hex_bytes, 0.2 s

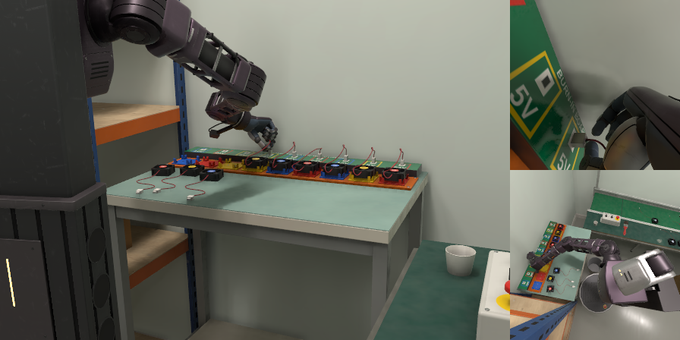R 38 336 1526, 59 79 -18, 46 -15 88, 2, tips 14 29 91, 15 50 91, 6 37 58, -8 34 52, -18 33 47. Base. Camera 379, -1 25 97, 100 3 0

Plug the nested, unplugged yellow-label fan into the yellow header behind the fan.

7FA7FB7F4800800800E218008008008008008007FA7FE820801802802800800800800800800
